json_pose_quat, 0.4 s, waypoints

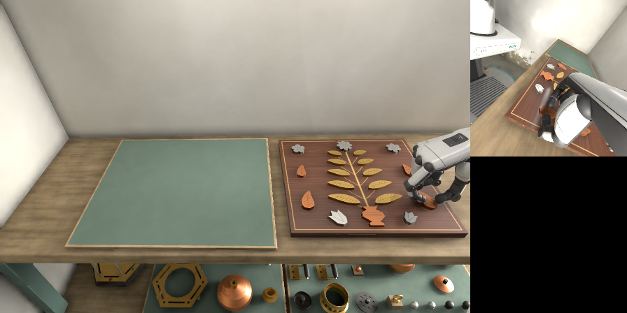R 547 -126 24, -19 3 -98, -19 98 6, 11, tips 26 43 155, 26 87 158, 9 64 89, -14 61 80, -31 60 72. Base. Camera -35 213 605, 74 19 -65, 22 -97 -4
{"arm": {"position": [0.547, -0.126, 0.024], "rotation": [0.094, 0.098, -0.990, -0.022], "gripper": 0.011, "thumb": [0.026, 0.043, 0.155], "index": [0.026, 0.087, 0.158], "middle": [0.009, 0.064, 0.089], "ring": [-0.014, 0.061, 0.080], "little": [-0.031, 0.060, 0.072]}, "base": [0.000, 0.000, 0.000]}

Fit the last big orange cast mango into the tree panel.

{"arm": {"position": [0.547, -0.126, 0.022], "gripper": 0.014, "thumb": [0.026, 0.041, 0.155], "index": [0.026, 0.088, 0.158], "middle": [0.009, 0.063, 0.089]}}
